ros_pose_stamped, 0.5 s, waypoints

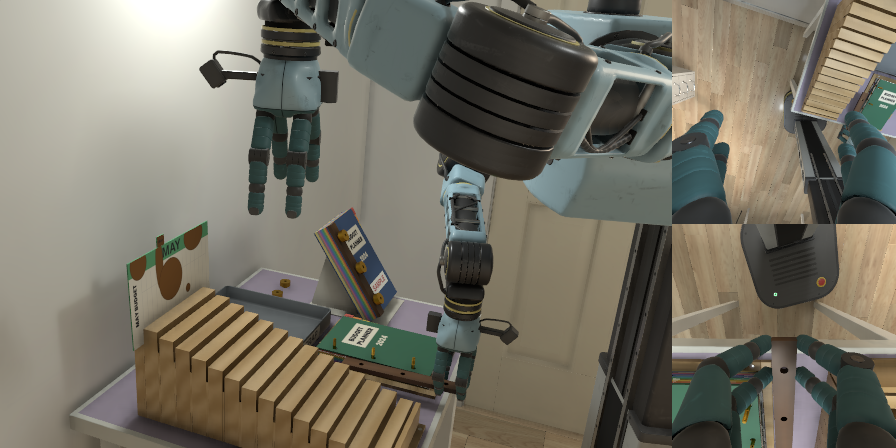R 175 -86 49, 0 0 -100, 24 97 0, 19, tips 19 -17 130, 19 18 131, -19 18 131, -19 -18 131. L 415 218 461, 0 0 -100, 0 -100 0, 112, tips 19 66 131, 19 -66 131, -19 -66 131, -19 66 131. Base. Camera 301 895 663, 8 -94 -33, -99 -11 6
right_pose: {position: {x: 0.1748, y: -0.0859, z: 0.0490}, orientation: {x: -0.119, y: -0.993, z: -0.001, w: 0.001}}
right_gripper: {position: 0.0193}
right_thumb: {thumb_x: 0.0186, thumb_y: -0.0174, thumb_z: 0.1305}
right_index: {index_x: 0.0186, index_y: 0.0181, index_z: 0.1307}
right_middle: {middle_x: -0.0186, middle_y: 0.0178, middle_z: 0.1306}
right_ring: {ring_x: -0.0186, ring_y: -0.0178, ring_z: 0.1306}
left_pose: {position: {x: 0.4151, y: 0.2185, z: 0.4612}, orientation: {x: -1.000, y: 0.000, z: 0.001, w: 0.000}}
left_gripper: {position: 0.1117}
left_thumb: {thumb_x: 0.0186, thumb_y: 0.0661, thumb_z: 0.1310}
left_index: {index_x: 0.0186, index_y: -0.0661, index_z: 0.1310}
left_middle: {middle_x: -0.0186, middle_y: -0.0661, middle_z: 0.1310}
left_ring: {ring_x: -0.0186, ring_y: 0.0661, ring_z: 0.1310}
base: {forward: 0.0000, left: 0.0000, turn_left: 0.000}

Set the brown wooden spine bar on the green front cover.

right_pose: {position: {x: 0.2118, y: -0.1248, z: 0.0747}, orientation: {x: -0.132, y: -0.991, z: -0.001, w: 0.002}}
right_gripper: {position: 0.0042}
right_thumb: {thumb_x: 0.0186, thumb_y: -0.0113, thumb_z: 0.1285}
right_index: {index_x: 0.0186, index_y: 0.0081, index_z: 0.1276}
right_middle: {middle_x: -0.0186, middle_y: 0.0077, middle_z: 0.1276}
right_ring: {ring_x: -0.0186, ring_y: -0.0088, ring_z: 0.1275}
left_pose: {position: {x: 0.4153, y: 0.2183, z: 0.4612}, orientation: {x: -1.000, y: 0.000, z: 0.001, w: 0.001}}
base: {forward: -0.0001, left: 0.0000, turn_left: 0.000}
